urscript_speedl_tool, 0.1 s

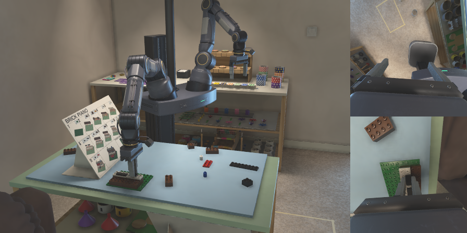R -191 648 1260, 0 100 0, -35 0 -94, 15. L 363 402 1987, 0 100 0, -76 0 -65, 110. Base. Camera 719, -1 31 95, 100 3 0

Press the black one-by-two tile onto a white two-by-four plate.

speedl(in_tool([0.005, 0.001, 0.012, 0.00, 0.00, 0.00]), a=5) # right
rq_move(239) # right
speedl(in_tool([0.000, 0.000, 0.000, 0.00, 0.00, 0.00]), a=5) # left
rq_move(0) # left
set_base([0.000, 0.000, 0.00])
